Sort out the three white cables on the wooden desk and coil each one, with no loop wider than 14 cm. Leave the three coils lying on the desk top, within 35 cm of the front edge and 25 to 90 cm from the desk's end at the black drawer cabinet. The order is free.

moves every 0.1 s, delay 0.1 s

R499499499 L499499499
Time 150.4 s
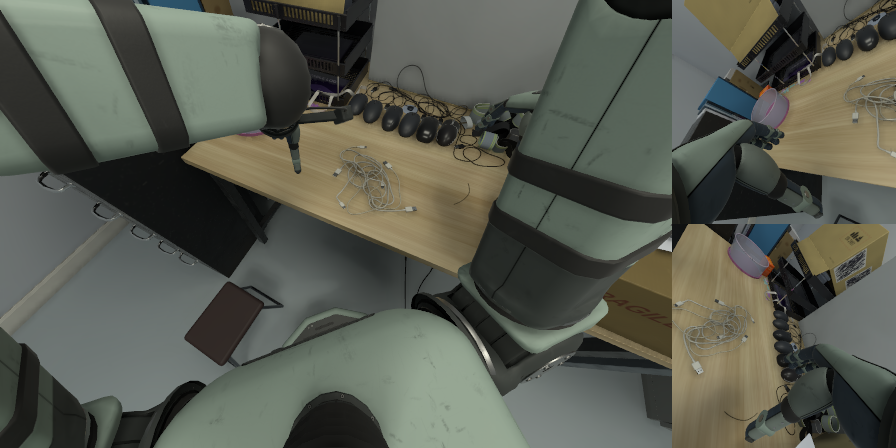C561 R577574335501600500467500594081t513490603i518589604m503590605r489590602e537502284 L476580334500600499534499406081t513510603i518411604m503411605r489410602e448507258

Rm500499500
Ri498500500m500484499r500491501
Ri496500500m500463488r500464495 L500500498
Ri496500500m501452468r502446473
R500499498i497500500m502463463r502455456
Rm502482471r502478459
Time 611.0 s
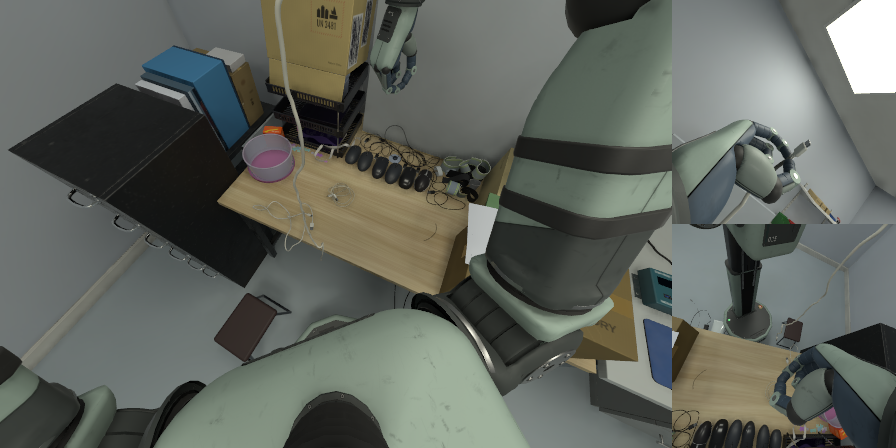C561 R532561358549586514428549450000t514534590i516543592m505537558r491534552e545507294 L488429314591466477484520403000t515469591i518457592m505463553r492463547e431510260

R503510494499498503500t500492501i499509500m500500502r500500502 L506487499502492497500
R503511494499498503500t500488500i498514500r500500503 L506489501501492497500
R502511494499498503500t500489500m500500502 L506492502501492496500
R501511494499498503500m500500502 L505495503502492496500
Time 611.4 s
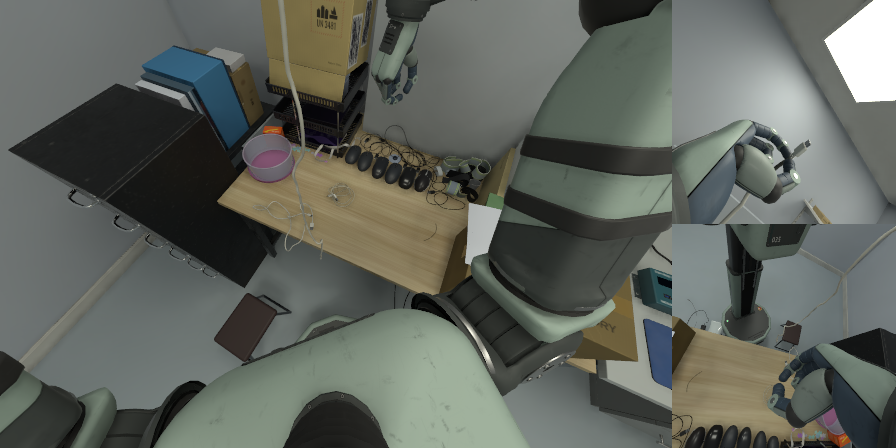C561 R532566356545588514428545447006t514526591i515553592m505536560r491534555e547507294 L490424315592463487496523403000t515469591i518457592m505463553r492463547e435508258

R501512495499498503500t500497500m500500502 L505498503502494497500
R501512495499498503500 L507499504501495497500
R502513494499498503500 L509500504501495498500
R502513494499498504500 L512501504501495498500
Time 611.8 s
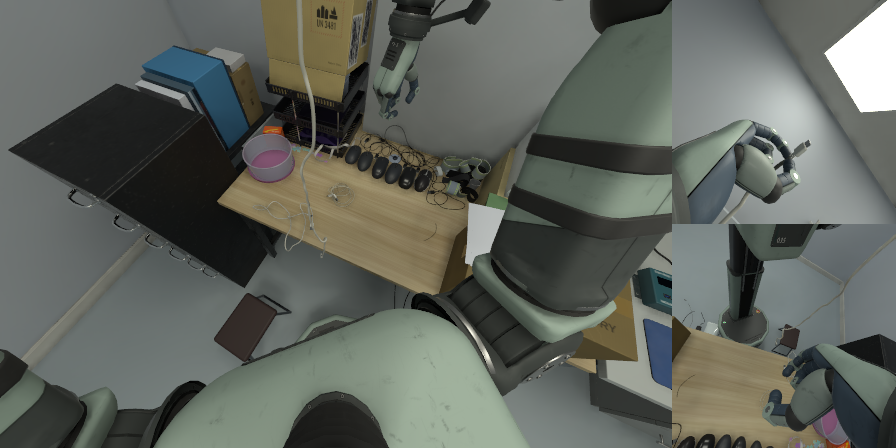C561 R533572354541590514428541445013t514521591i514558592m505536562r491534555e549507294 L493423318591458494506525403000t515469591i518457592m505463553r492463547e436509259

R502513494499498504500 L513501505501495498500
R502513494499498503500 L513501506501496498500
R502514495499498503500 L513501507502496498500
R501514495499497503500 L513502508502495498500
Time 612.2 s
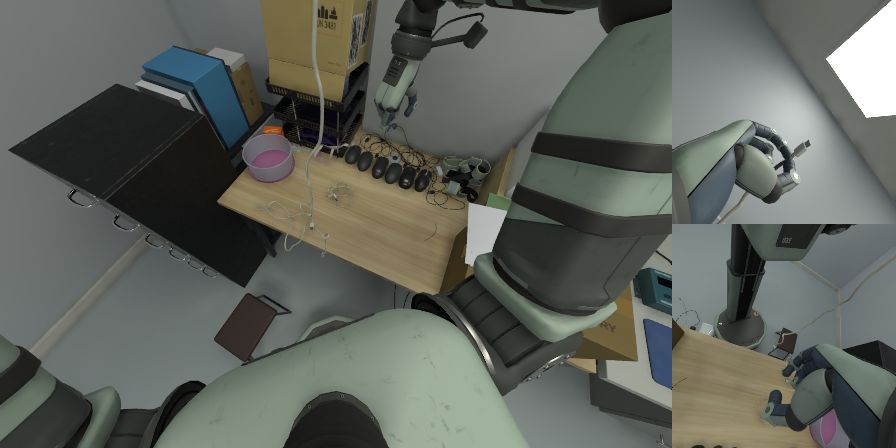C561 R534578352536592514427537442013t514521591i514558592m505536562r491534555e550507295 L499424321590456500512527404000t515469591i518457592m505463553r492463547e439509261

R501515495499497503500 L512502507501495498500
R502515494499498503500 L513502506501495498500
R502515494499498503500 L512502506502495498500
R501515494499498503500 L512503506502495498500
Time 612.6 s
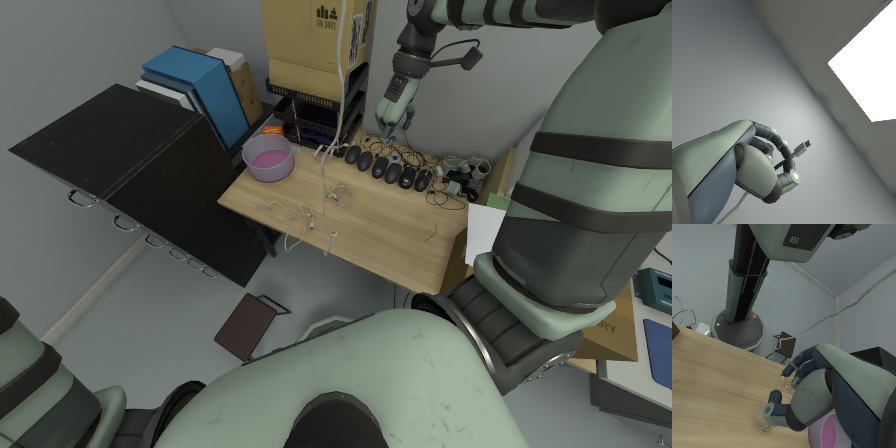C561 R535585351531594514428532438013t514521591i514558592m505536562r491534555e551508296 L505425326588454505520528406000t515469591i518457592m505463553r492463547e444510262

R501516495499498503500 L510503506501495497500
R501516495499498503500 L509503505501496497500
R501516495499498503500 L508504505501496498500
R501517494499498503500 L507504504501495499500
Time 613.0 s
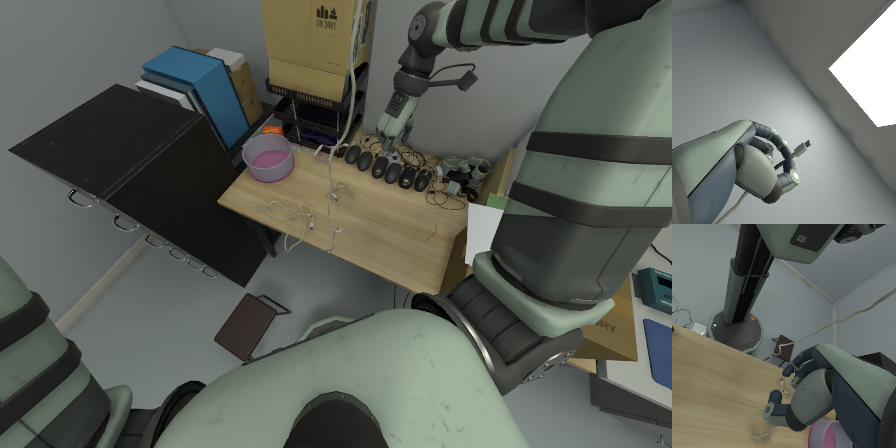C561 R535592349526596513429528436013t514521591i514558592m505536562r491534555e551510298 L509426329586450510527529408000t515469591i518457592m505463553r492463547e448511264

R501517494499497503500 L505505503501496499500
R500517495499497503500 L504506502500497500500
R500517495498498502500 L502509502499498501500
R501518495498498502500 L501511502499498501500
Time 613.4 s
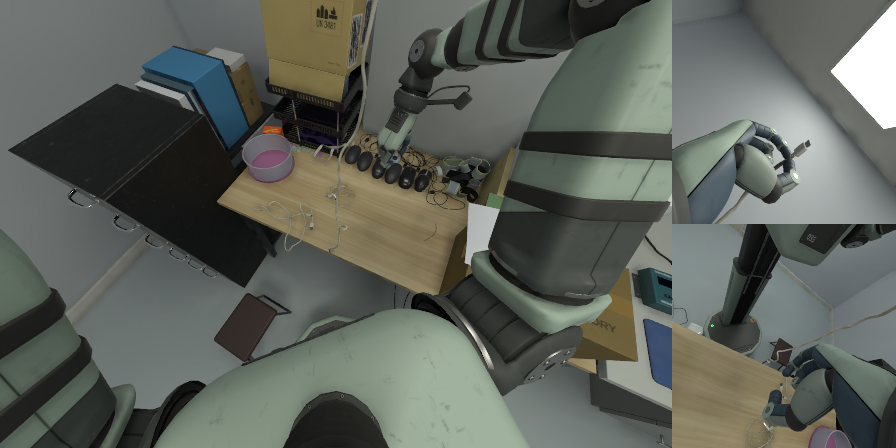C561 R535599348522597512430524433013t514521591i514558592m505536562r491534555e551512300 L512428332585450514532529410000t515469591i518457592m505463553r492463547e448511264

R501519495499497503500 L497513504498498501500
R500519495499497503500 L494514505497498502500
R500519494498498502500 L493516506497498502500
R500520494498498502500 L491518507497499502500
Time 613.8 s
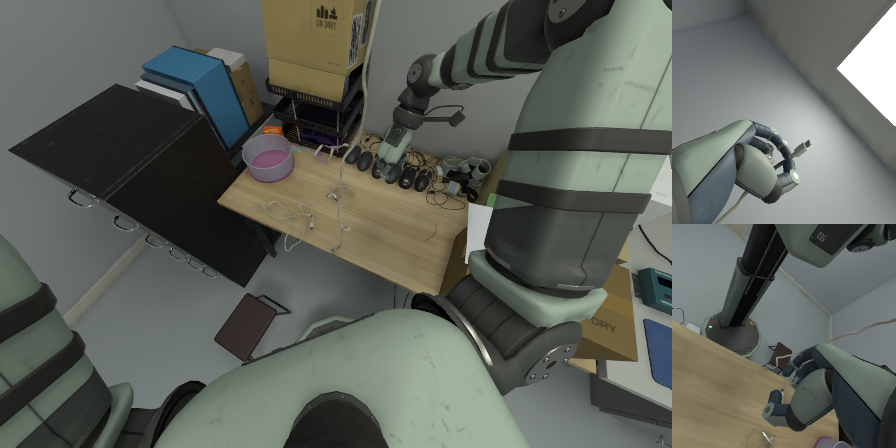C561 R536608346517598510432519429013t514521591i514558592m505536562r491534555e551516305 L511435335586453519535527410000t515469591i518457592m505463553r492463547e442513266

R500521495499497503500 L490520509497499503500
R500521495499497503500 L488520510497498503500
R501521495498498502500 L488519509497498503500
R501521495498498502500 L489518508496499502500
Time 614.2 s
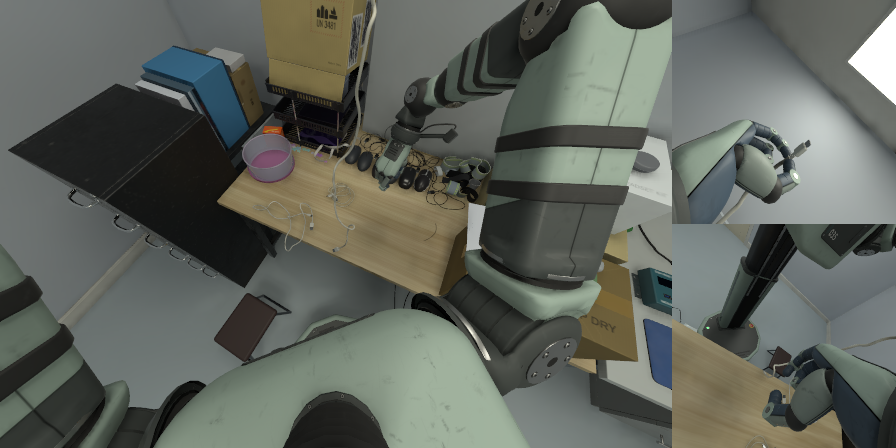C561 R536617345514599508434515426013t514521591i514558592m505536562r491534555e550519309 L507443339587456523536524410000t515469591i518457592m505463553r492463547e436515268

R500522495499497503500 L490517507496499502500
R500523495499497503500 L490515506497498502500
R500523495499497502500 L491515506497498503500
R500523495499498502500 L490515506497498503500
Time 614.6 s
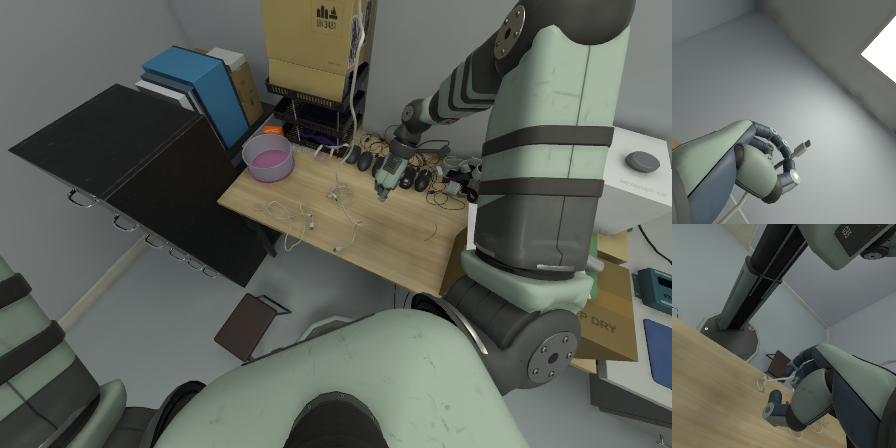C561 R536628343509599506437511423013t514521591i514558592m505536562r491534555e550527315 L503451344588461527537520410000t515469591i518457592m505463553r492463547e430517268

R499523495498498502500 L490515506497499502500
R499524495498498503500 L489514505497498502500
R500525495499497503500 L490514505496498502500
R500525495499497503500 L490513505497498502500
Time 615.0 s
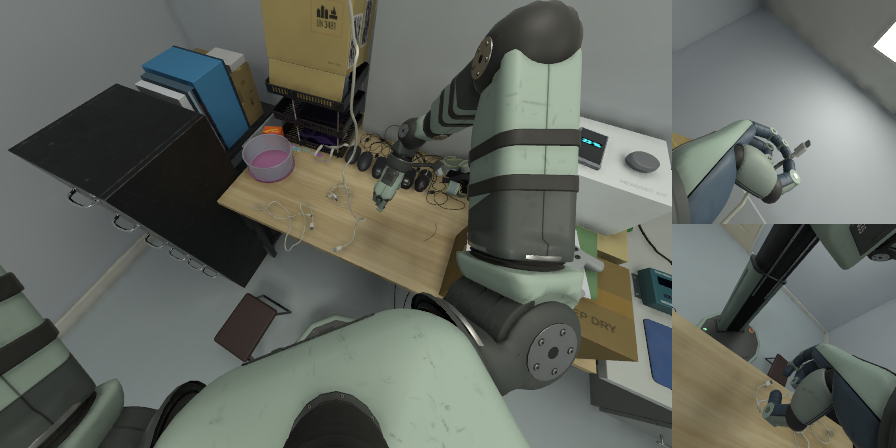C561 R536639341506600503439506421013t514521591i514558592m505536562r491534555e550535320 L499458347588465532539517410000t515469591i518457592m505463553r492463547e425519268

R499525495499497503500 L490512504497499502500e493507504
R499525495498498502500 L490512504497498502500
R500526495498498502500 L490512505497498502500
R500524495499498502500 L490511503497498502500
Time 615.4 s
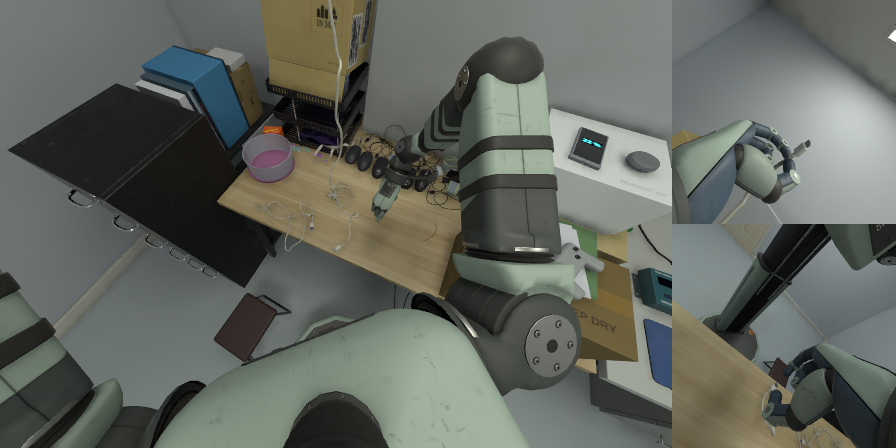C561 R536650340502600501442502418013t514521591i514558592m505536562r491534555e550545325 L495464350588469536541514410000t515469591i518457592m505463553r492463547e422521269

R500514496500498502500 L493507501498499502500
R499504497
hold
hold
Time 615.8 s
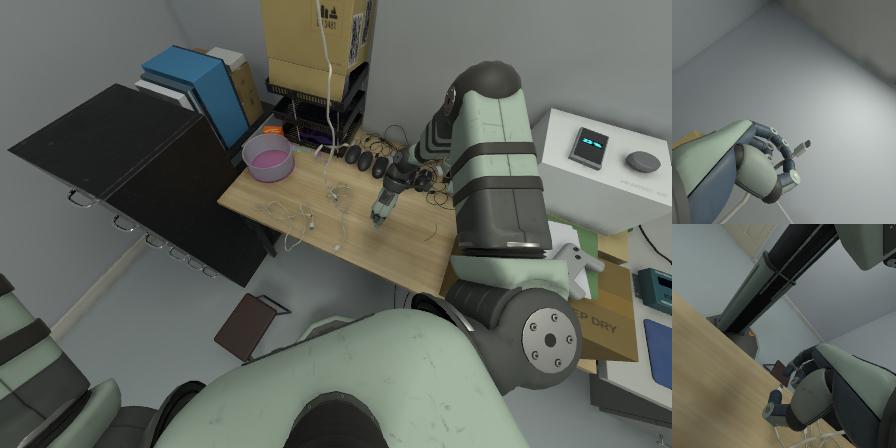C561 R536655339500600500444500417013t514521591i514558592m505536562r491534555e550548326 L493466352588472537542513410000t515469591i518457592m505463553r492463547e421521268

R500499499
hold
hold
L498499498
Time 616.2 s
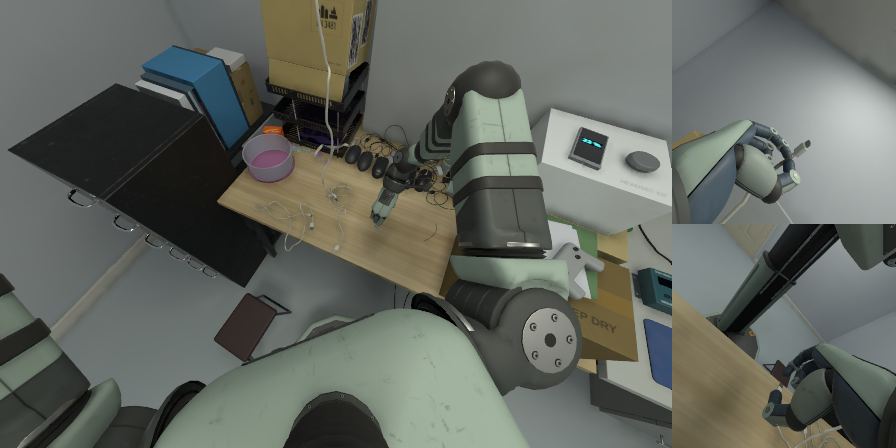C561 R536655339500600500444500417013t514521591i514558592m505536562r491534555e550549326 L493466352588472537542513410000t515469591i518457592m505463553r492463547e421521269

hold
hold
L499499498
hold
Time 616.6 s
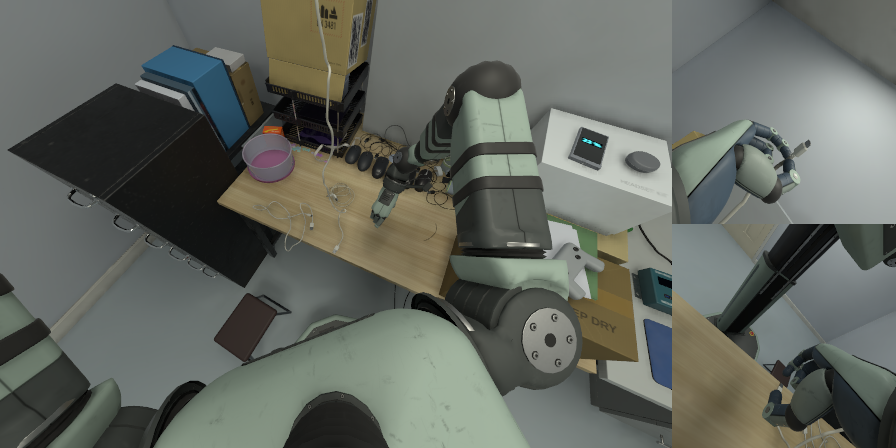C561 R536655339500600500444500417013t514521591i514558592m505536562r491534555e550549326 L493466352589472537542513410000t515469591i518457592m505463553r492463547e421521269

hold
hold
hold
hold
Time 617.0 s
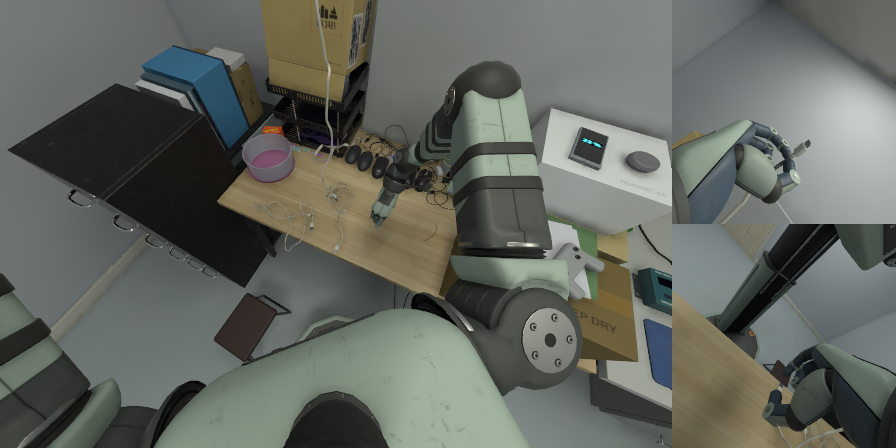C561 R536655339500600500444500417013t514521591i514558592m505536562r491534555e550549326 L493466352588472537542513410000t515469591i518457592m505463553r492463547e421521269

hold
R499500499500501500500
R495503498500508500500
R490507497500514500500
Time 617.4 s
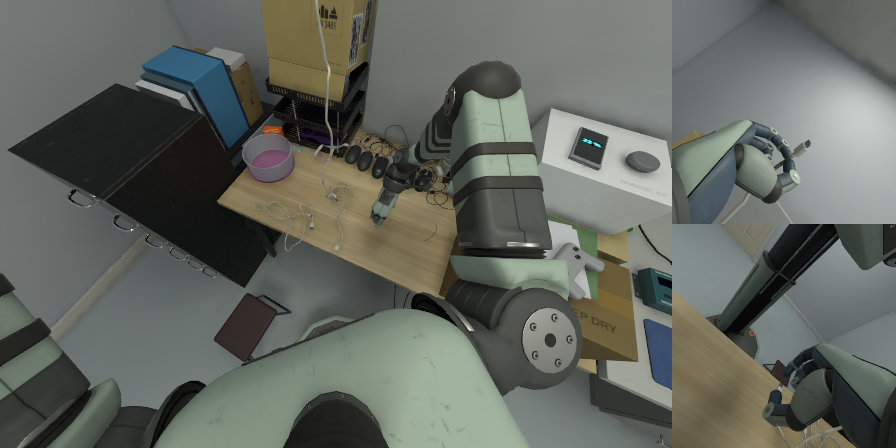C561 R536656339500600500444500417013t514521591i514558592m505536562r491534555e550549326 L493466352588472537542513410000t515469591i518457592m505463553r492463547e421521269

R488510497500517500500
R488510497500518500500
R489510496500518500500
R489509497500518500500
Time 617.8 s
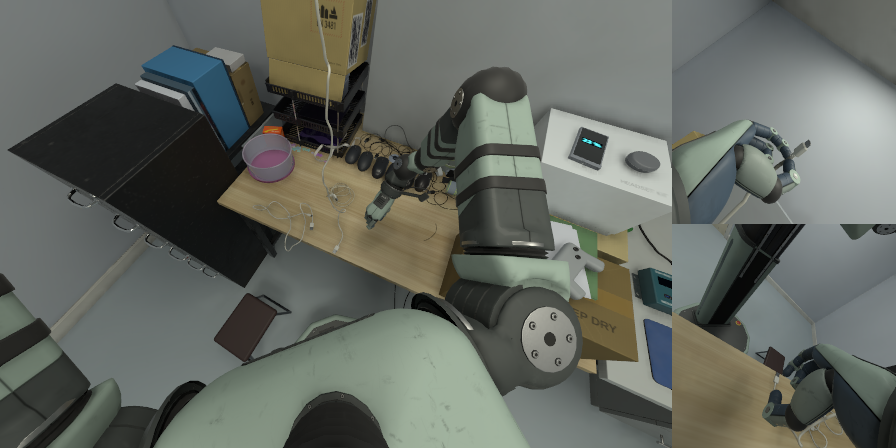C561 R532660338500600500426500433013t514521591i514558592m505536562r491534555e554551326 L493466352589472537542513410000t515469591i518457592m505463553r492463547e421521269

R488509497500517501500
R488510497500518501500e513508500
R488510496500518500500
R489509497500517500500
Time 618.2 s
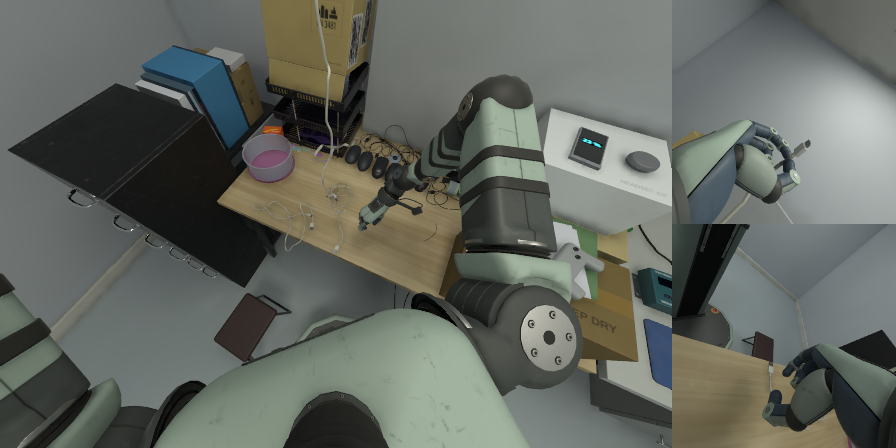C561 R526665337499600500409499458013t514521591i514558592m505536562r491534555e560554327 L493466352588472537542513410000t515469591i518457592m505463553r492463547e421521269

R489509497500517500500
R488510497500518500500
R488510496500518500500
R488510496500517501500
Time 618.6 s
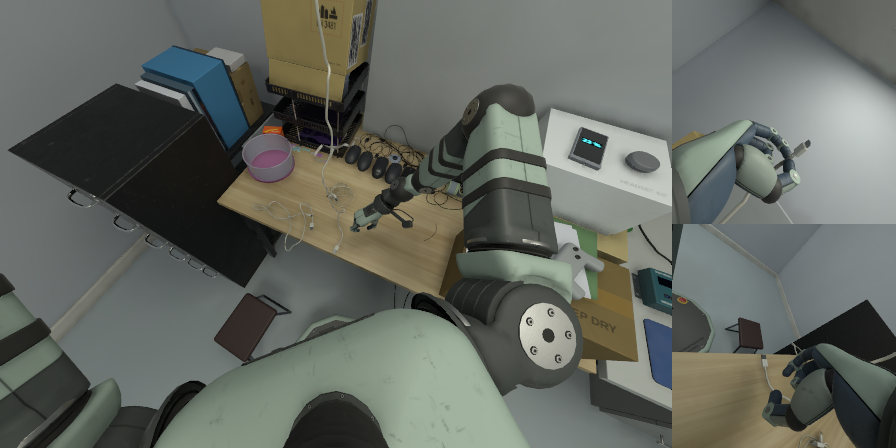C561 R522670337499600500401499483013t514521591i514558592m505536562r491534555e562558327 L493466352589472537542513410000t515469591i518457592m505463553r492463547e421521269

R487512497500517501500
R485514497500517500500
R483517497500517500500
R482519497501517501500
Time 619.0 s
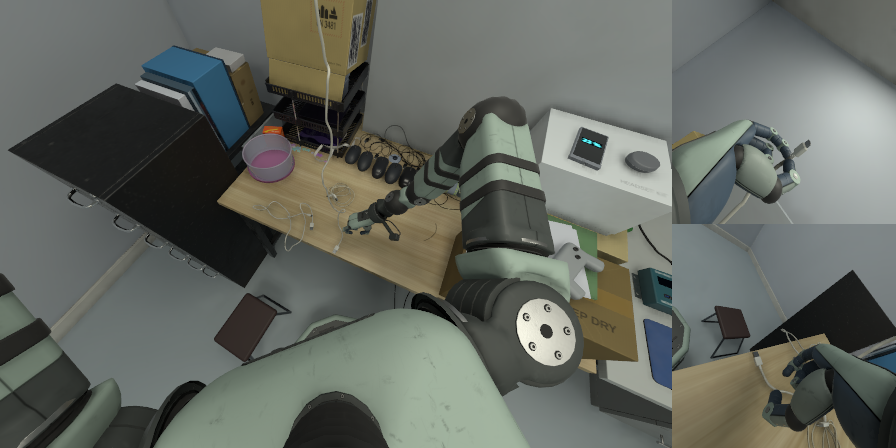C561 R516676336499600500400499508013t514521591i514558592m505536562r491534555e561564328 L493466352589472537542513410000t515469591i518457592m505463553r492463547e421521269

R481519497501517501500
R481520497501517501500
R481520497500517501500
R482519497500516500500
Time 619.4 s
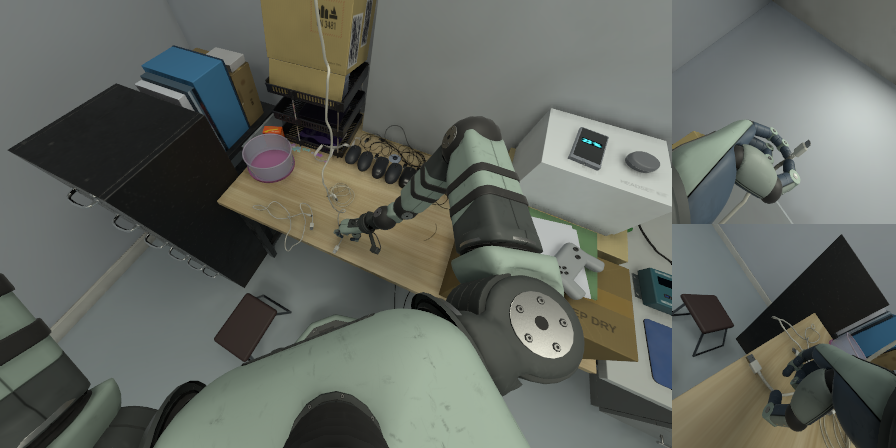C561 R508685335497600501406497533013t514521591i514558592m505536562r491534555e557575329 L493466352588472537542513410000t515469591i518457592m505463553r492463547e421521269

R488511498501510500500
R496503498
hold
hold
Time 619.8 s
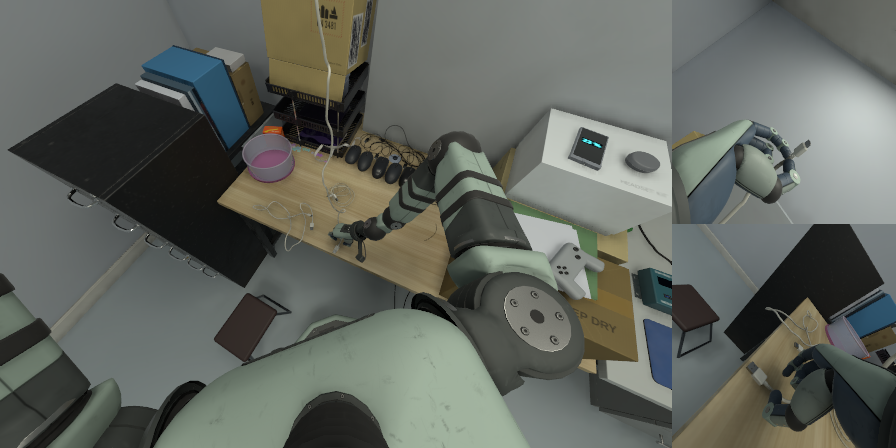C561 R504689335497600502410497544013t514521591i514558592m505536562r491534555e555578329 L493466352588472537542513410000t515469591i518457592m505463553r492463547e421521269

hold
R499505501
R499510502
R499512502
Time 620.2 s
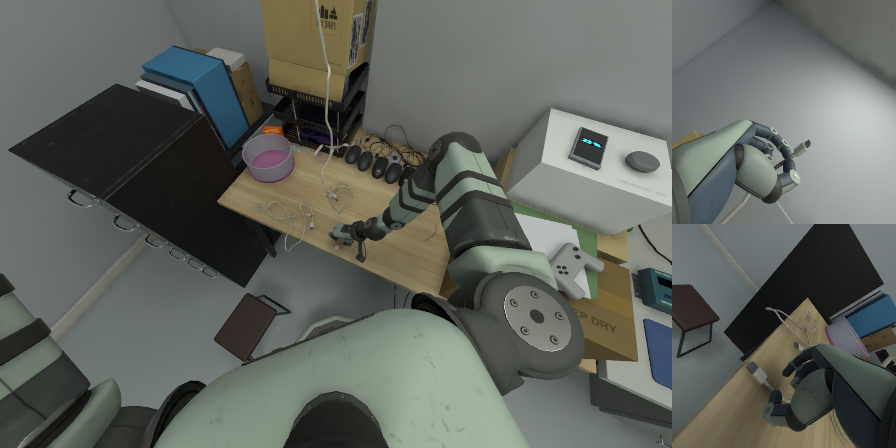C561 R504690335497600502410497544013t514521591i514558592m505536562r491534555e555579329 L493466352589472537542513410000t515469591i518457592m505463553r492463547e421521269

R500510502
R500509500
R500507499500500500500
hold
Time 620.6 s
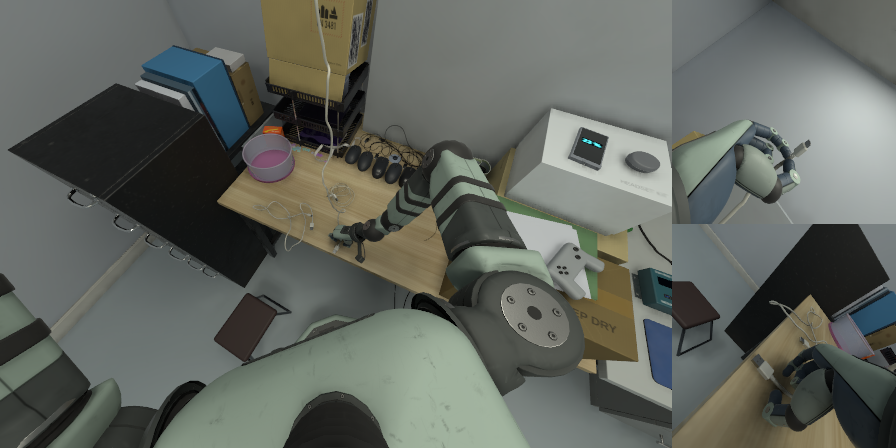C561 R504695336497600502410497544013t514521591i514558592m505536562r491534555e553584328 L493466352588472537542513410000t515469591i518457592m505463553r492463547e421521269

hold
hold
R499500500t500504500i500496500
Rt500505500i501494500
R500500499
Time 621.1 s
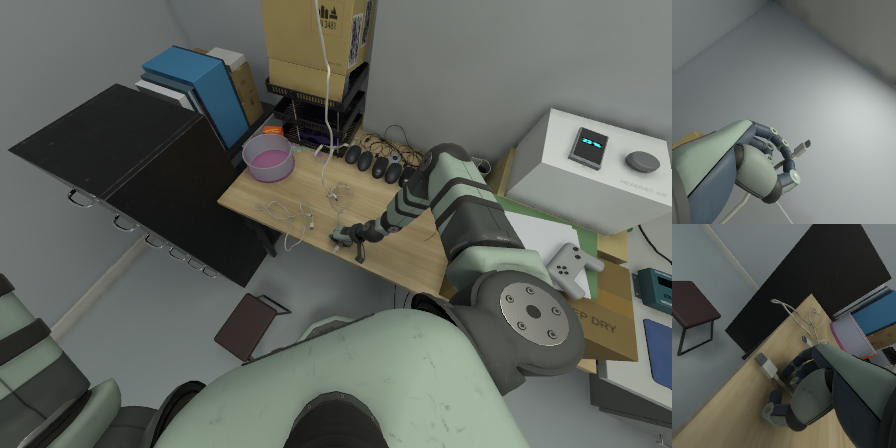C561 R504696337497600502410497544011t514523591i514556592m505536562r491534555e553585328 L493466352588472537542513410000t515469591i518457592m505463553r492463547e421521269

Ri501494500
Ri500494500
Rt500501500i500495500
Rt500502500i500494500
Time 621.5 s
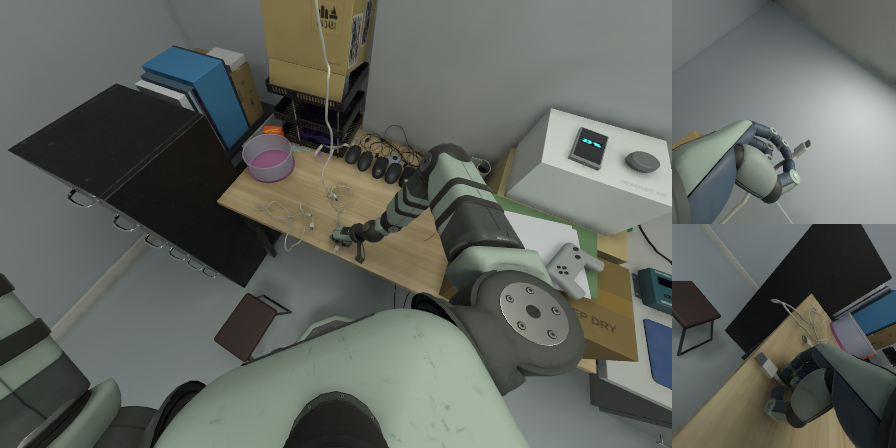C561 R504696336497600502410497544004t514526591i515549592m505536562r491534555e553585328 L493466352588472537542513410000t515469591i518457592m505463553r492463547e421521269

R500500499t500503500i501495500
Rt500504500i501495499
Rt500504500i501495499
Rt500505500i500495499
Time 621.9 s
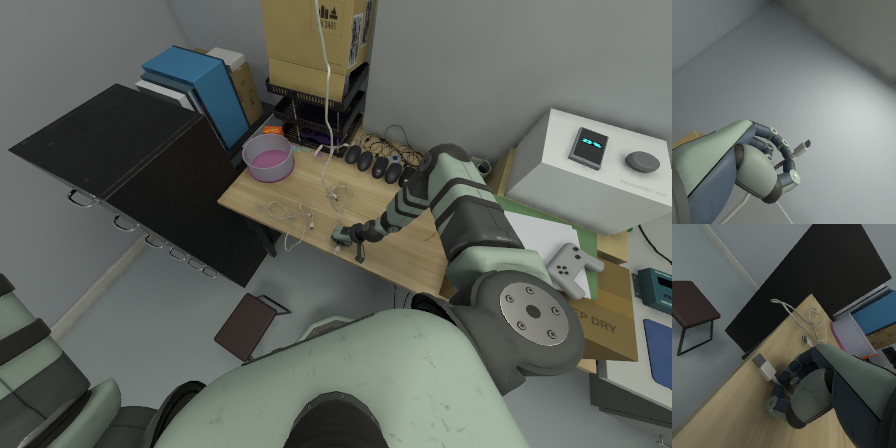C561 R504696337497600502410497544000t514529591i516544592m505536562r491534555e553585328 L493466352588472537542513410000t515469591i518457592m505463553r492463547e421521269

Ri501495498
Rt500503498i500497498
Rt501509495i502491494m500500498r500500498
Rt502514491i503486489m500500497
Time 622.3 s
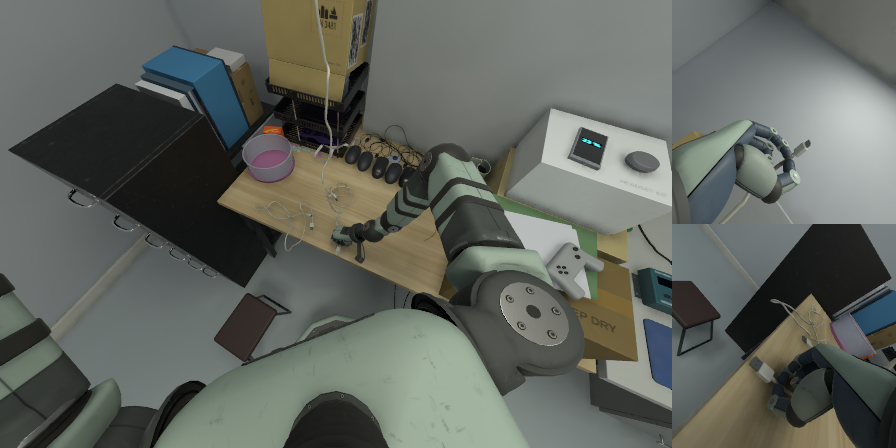C561 R504696337497600502410497544000t514530592i516543593m505536562r491534555e553584328 L493466352588472537542513410000t515469591i518457592m505463553r492463547e421521269

Rt502516491i503485489r500500497
Rm500500497
Rm500500497r500500498
Rr500500498
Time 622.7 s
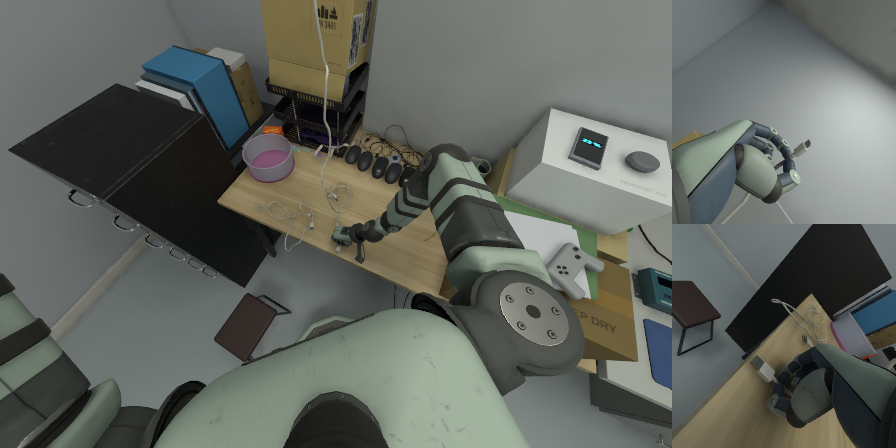C561 R504696337497600502410497544000t515530591i516543592m506537559r491534552e553585328 L493466352588472537542513410000t515469591i518457592m505463553r492463547e421521269

Rm500500497r500500498
Rr500500498
Rm500500497r500501498
Rr500501498
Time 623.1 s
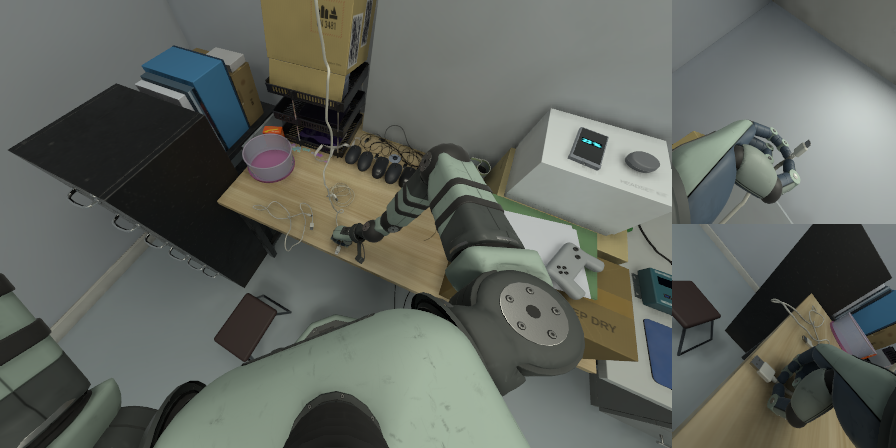C561 R504696336497600502410497544000t515530591i516543592m506537556r491534550e553585328 L493466352588472537542513410000t515469591i518457592m505463553r492463547e421521269

Rr500501498
Rm500501499r500501498
Rm500501499
L498499497
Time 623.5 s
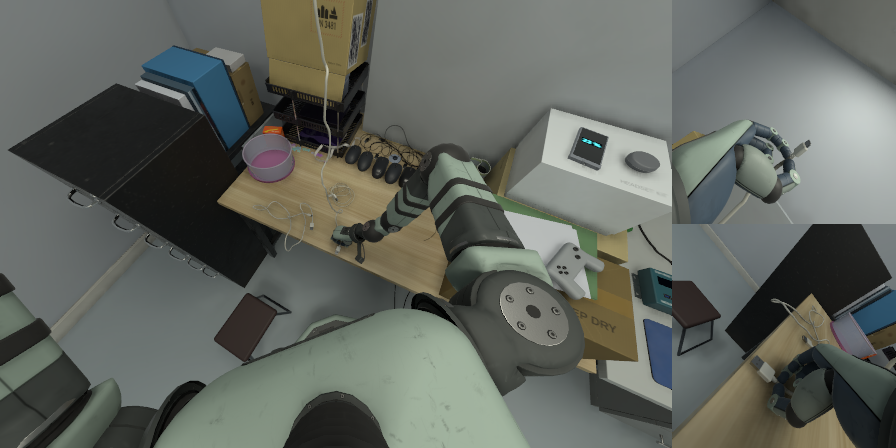C561 R504696336497600502410497544000t515530591i516543592m506537553r491536547e553585328 L493466352588472537542513410000t515469591i518457592m505463553r492463547e421521269

R500496499500499500500 L484498490500497499500
R500492499500498500500 L468497482500494497500
R499487499500498500500 L459497477500492496500
R499485499500497500500e506490501 L457497475500492497500
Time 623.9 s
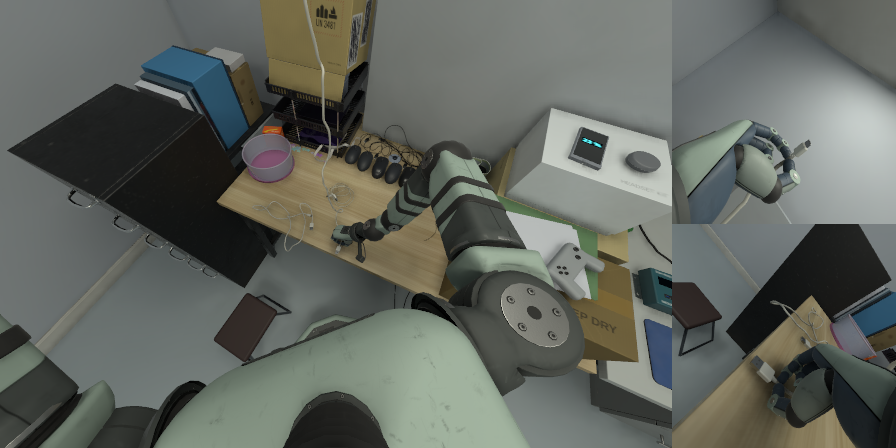C561 R504693336497600501409497542000t515530591i516543592m506538553r491536547e554582328 L482466347584469544549511414000t515469591i518457592m505463553r492463547e412521263

R502483500500493499500e503484502 L458497476499492497500t501492496
R505481502500488497500e501479502 L461498478499493497500t501490495i500509494
R508478503500485496500e498474502 L461499479500493497500t501489494i500511492
R511475505500485496500e499472501 L460499478500492497500t501490495i500510493
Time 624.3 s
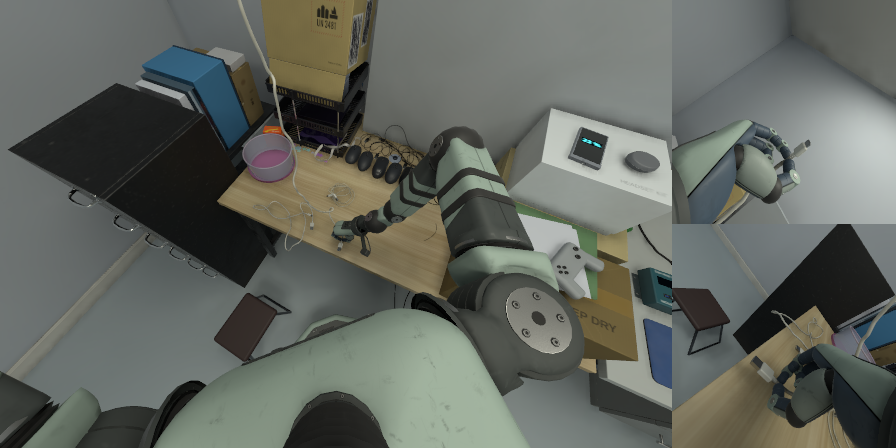C561 R506687337500600501405499530000t515530591i516543592m506538553r491536547e555576329 L466465339578466552558509419000t514469591i517457592m505463553r492463547e404523257

R513473505499485496500 L459500477500492497500t501492496i501508495
R516470506499485496500 L460499475500492497500e481509480
R518470506500485496500 L458501475500493497500
R519471507500485496500 L458502476501493497500
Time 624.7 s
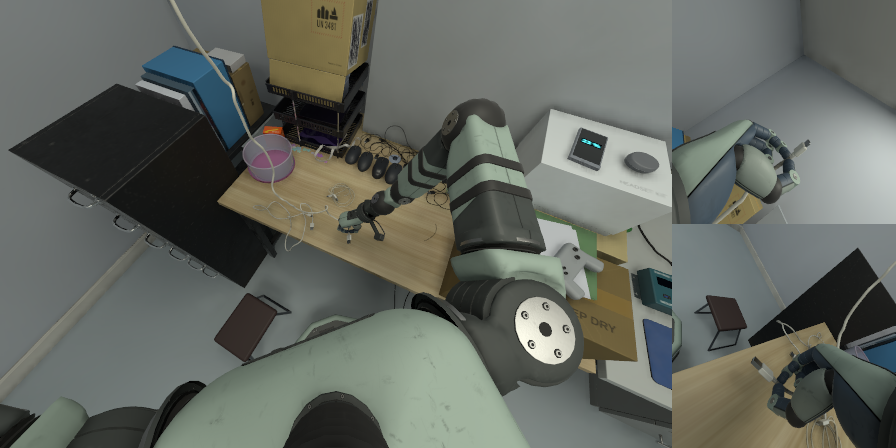C561 R513673340506600501400506506000t515530591i516543592m506538553r491536547e556559328 L446465329569462562568505427000t514469591i517456592m505463553r492463547e393527245

R520472508499485496500 L455504475502494496500
R520474508499485496500 L454506474502494496500
R520475508501484498500 L453508474502494497500
R522476508502483499500 L454509474502494497500
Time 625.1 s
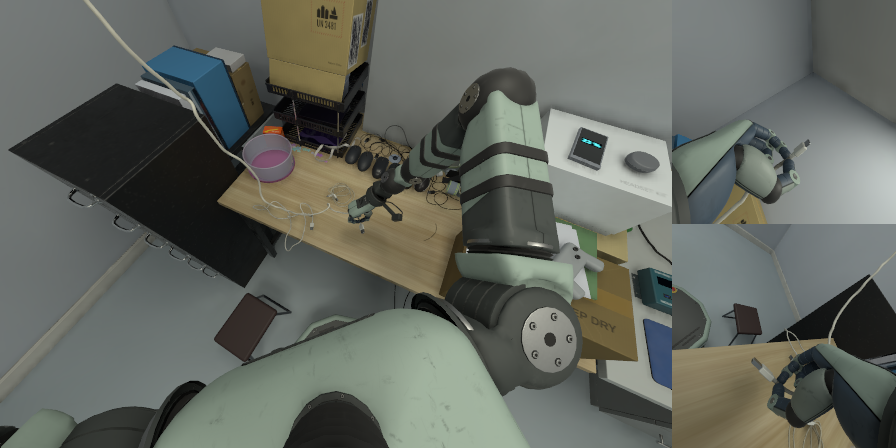C561 R522662344510599503402511483000t515530591i516543592m506538553r491536547e558548326 L426468319561457567575504434000t514469591i517456592m505463553r492463547e384534233

R525477509502482499500 L457510475502494497500
R527477510503482499500 L462510478502494497500e488522480
R529477511503482500500 L467510481502494496500
R531477511502482500500 L472510484502494496500
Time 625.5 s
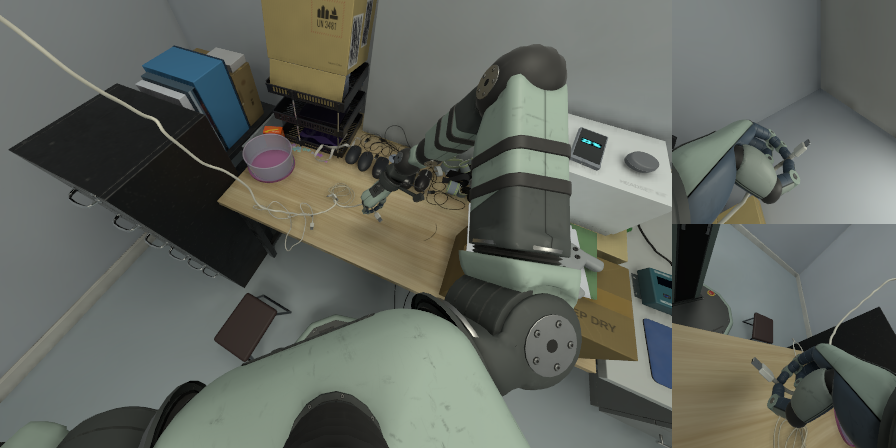C561 R533652349510599509410513458000t515530591i516543592m506538553r491536547e560541323 L408472310552452570581501441000t514469591i517456592m505463553r492463547e379544223

R532478512502483500500 L477509487501496498500
R532479512503483500500 L480509490
R531481511503482499500 L481508491500499500500
R531482510502482499500 L481508490501499500500
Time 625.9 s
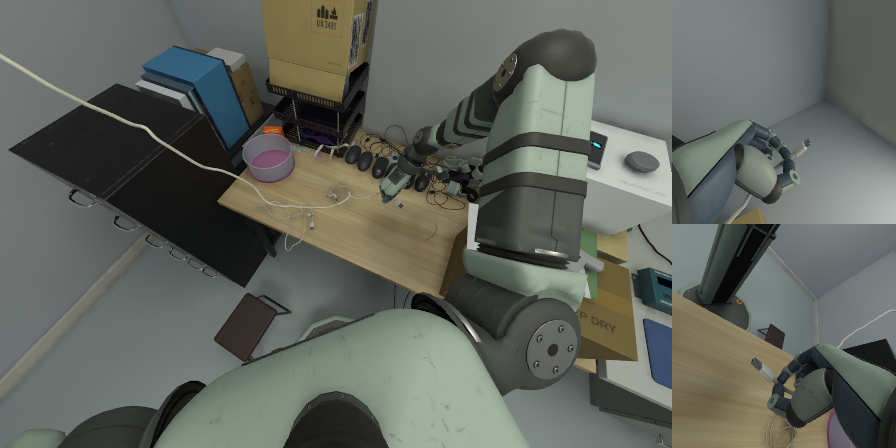C561 R546643354507599515424515437000t515530591i516543592m506538553r491536547e561538321 L399476306548450572583500445000t514469591i517456592m505463553r492463547e376550216

R529483510502482499500 L482508490
R527485509503483500500 L483509491
R526487508502483501500 L484509492
R525488507501484501500 L485508492501499499500
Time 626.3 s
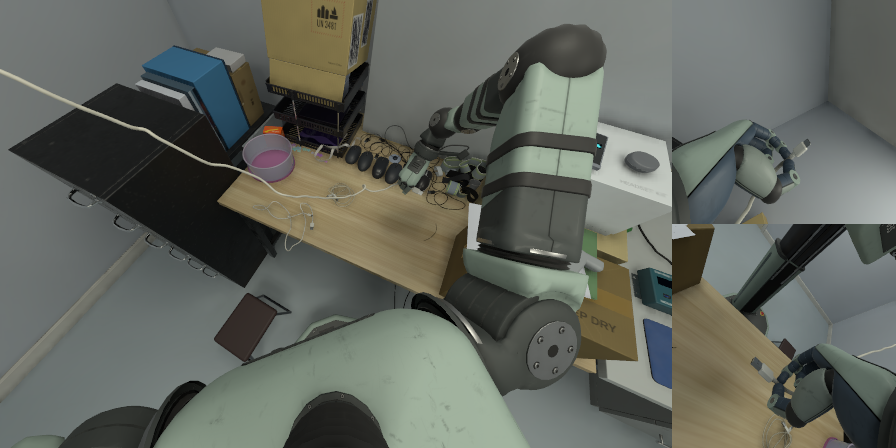C561 R556637358503598519440517422000t515530591i516543592m506538553r491536547e562537320 L392480303548449572583500445000t514469591i517456592m505463553r492463547e376554212

R524489507501484501500 L486509492
R523489507501485502500 L487509493
R523489507500485502500 L488509493
R522489507500485502500 L489509493501499500500
